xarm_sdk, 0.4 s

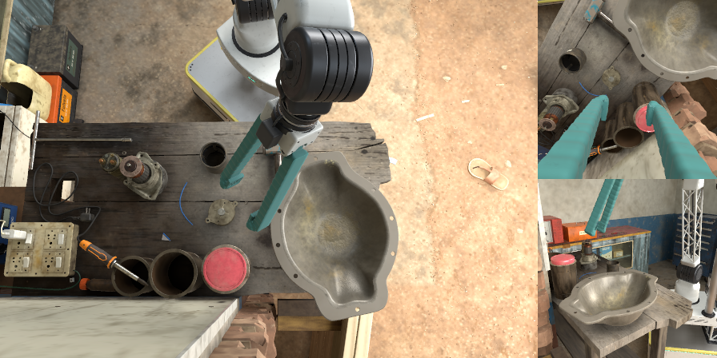R 605 538 305, 39 -2 -92, 20 98 6, 80. Camera 664 670 1152, -14 -15 -98, -71 71 0
arm.set_servo_cartesian([604.9, 538.2, 305.5, 176.1, 22.9, 166.9])
arm.set_gripper_position(360)

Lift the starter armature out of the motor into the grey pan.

arm.set_servo_cartesian([638.2, 441.8, 296.9, 177.7, 24.8, 164.1])
